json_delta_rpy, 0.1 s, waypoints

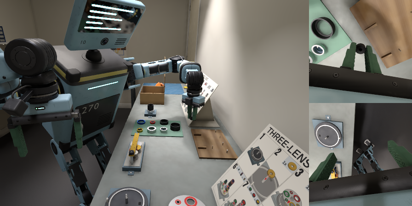R 420 -369 269, 0 0 -100, -60 -80 0, 110. L 474 307 118, 2 0 -100, 98 -21 1, 20. Base. Camera 836 -526 514, -56 76 -34, 81 59 1

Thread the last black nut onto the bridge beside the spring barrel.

{"right": {"position": {"x": 0.0, "y": 0.3, "z": 0.1}, "rotation": {"roll": 0.0, "pitch": 0.0, "yaw": 0.2}}, "left": {"position": {"x": -28.4, "y": -42.5, "z": 2.4}, "rotation": {"roll": -0.2, "pitch": 0.5, "yaw": -5.3}, "grip": 0.00}, "base": {"forward": 0.1, "left": 0.3, "turn_left": 0.0}}
